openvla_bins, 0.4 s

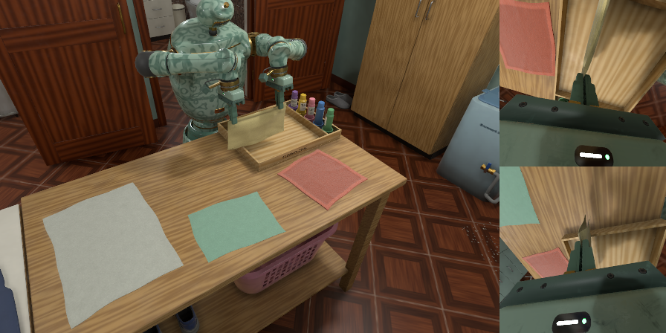R -59 -168 1148, 8 84 54, -53 -43 73, 2. L 118 -238 1230, 9 84 53, -53 -41 74, 2. Base. Camera 795, 0 -77 -64

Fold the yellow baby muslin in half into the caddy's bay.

174 129 131 123 130 126 0 174 128 132 123 130 126 0 128 128 128
